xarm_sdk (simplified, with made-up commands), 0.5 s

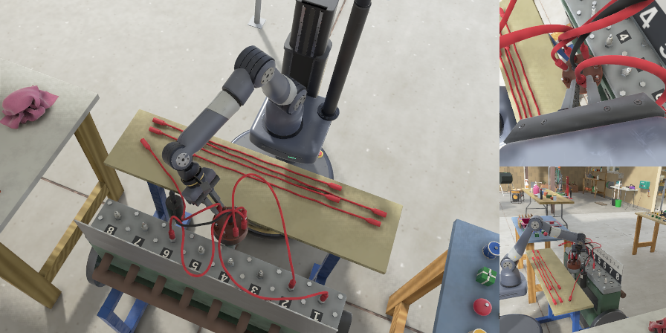R 576 -47 147, 11 57 -81, 98 -20 -1, 16. Base. Camera 1100 217 1419, -47 -15 -87, -37 93 4
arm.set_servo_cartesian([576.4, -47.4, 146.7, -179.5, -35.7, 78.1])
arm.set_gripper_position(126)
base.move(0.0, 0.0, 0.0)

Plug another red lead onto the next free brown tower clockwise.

arm.set_servo_cartesian([623.3, -13.4, 141.4, -179.5, -39.8, 89.4])
arm.set_gripper_position(0)
base.move(-0.1, 0.1, 0.0)
